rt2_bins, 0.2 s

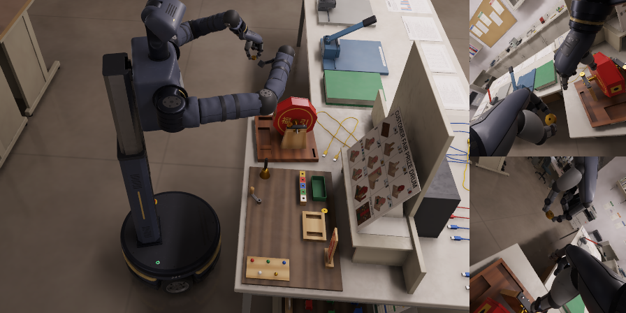R 565 171 299, 19 1 -98, -7 100 0, 63, tips 15 -6 124, 15 100 126, 6 43 75, -10 40 66, -21 39 60. L 473 279 350, 0 0 -100, -100 -9 0, 9, tips 16 -30 124, 15 -64 126, 6 -45 62, -11 -43 56, -22 -42 51. Base. Camera 45 -1425 1535, 14 67 -73, 98 -18 2

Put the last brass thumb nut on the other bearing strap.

0 131 105 126 129 129 108 128 128 133 127 128 124 128 128 128 128 128 128 128 128 128 128 128 128 128 128 128 128 255 128 128 128 128 128 128 128 128 128 128 128 128 128 128 128 128 128 128
